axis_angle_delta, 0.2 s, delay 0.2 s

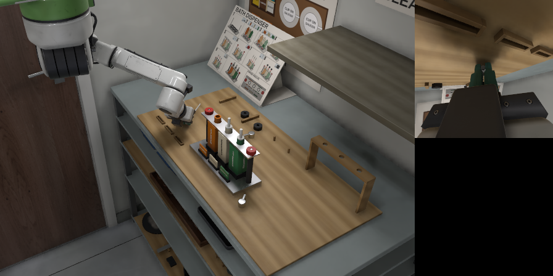R 755 219 29, 49 41 -77, -64 77 0, 8. Base. Camera 154 -934 950, 41 68 -61, 86 -51 0

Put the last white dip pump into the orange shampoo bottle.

position: 0.5 -0.4 3.4; rotation: -0.62 0.78 0.11 2.1; gripper: 0.0
base: 0.0 0.0 0.0
